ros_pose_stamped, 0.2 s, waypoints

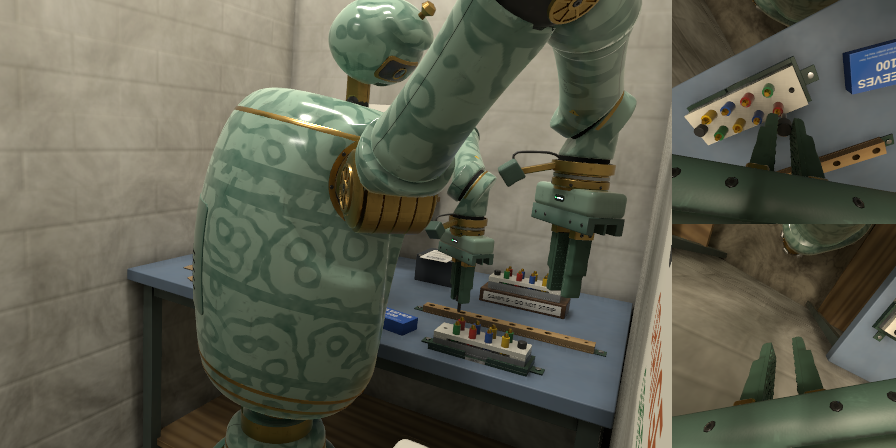R 313 -288 1030, -1 0 -100, -1 100 0, 19. L 342 50 903, 1 0 -100, -18 98 0, 15. Base. Camera -96 -852 1203, 20 96 -18, 98 -19 7
right_pose: {position: {x: 0.3132, y: -0.2883, z: 1.0301}, orientation: {x: 0.003, y: -1.000, z: -0.001, w: 0.004}}
right_gripper: {position: 0.0194}
left_pose: {position: {x: 0.3423, y: 0.0496, z: 0.9030}, orientation: {x: -0.088, y: 0.996, z: 0.000, w: 0.007}}
left_gripper: {position: 0.0146}
base: {forward: 0.0000, left: 0.0000, turn_left: 0.000}

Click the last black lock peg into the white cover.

right_pose: {position: {x: 0.3133, y: -0.2883, z: 1.0301}, orientation: {x: 0.003, y: -1.000, z: -0.001, w: 0.004}}
left_pose: {position: {x: 0.3212, y: 0.0496, z: 0.8814}, orientation: {x: -0.070, y: 0.998, z: -0.001, w: 0.001}}
left_gripper: {position: 0.0000}
base: {forward: -0.0005, left: 0.0001, turn_left: -0.001}
